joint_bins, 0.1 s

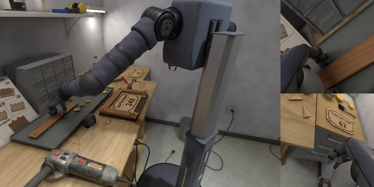R joints 39 85 -74 105 57 -23 27, 452 -430 163, 0 0 -100, 98 20 0, 18, tips 15 24 125, 15 69 126, 6 44 74, -9 40 66, -21 39 60. L joints 11 52 -27 72 25 -42 55, 507 539 39, 0 0 -100, -82 -57 0, 55, tips 15 -12 125, 24 -82 126, 6 -82 126, -10 -40 66, -21 -39 60. Torso joints 939. Base. Camera -380 701 586, 66 -60 -45, -66 -75 4

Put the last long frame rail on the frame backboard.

128 128 128 128 128 128 128 47 128 128 128 128 128 128 128 128 128 128 128 128 128 128 128 128 128 128 128 128 128 128 142 128 126 128 128 130 128 128 130 128 128 128 128 128 128 128 128 128 128 128
